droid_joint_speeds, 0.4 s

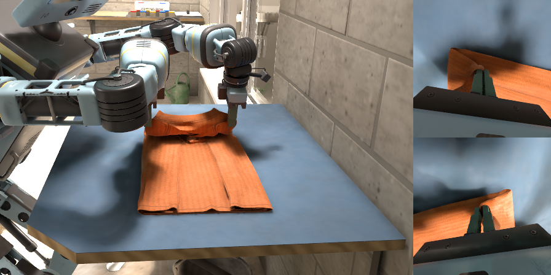R joints 129 12 -81 110 -82 84 -94, 391 62 879, -5 24 -97, -21 95 24, 7. L joints 138 8 -102 60 -80 101 61, 620 102 879, -5 23 -97, 20 -95 -24, 2. Torso joints 275. Base. Camera 651 -1167 1302, -7 93 -35, 100 9 3

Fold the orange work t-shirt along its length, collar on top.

[0.00, 0.00, 0.00, 0.00, 0.00, 0.00, 0.00, 0.93, 0.00, 0.00, 0.00, 0.00, 0.00, 0.00, 0.00, 0.99, 0.000, 0.016, -0.070, 0.000]
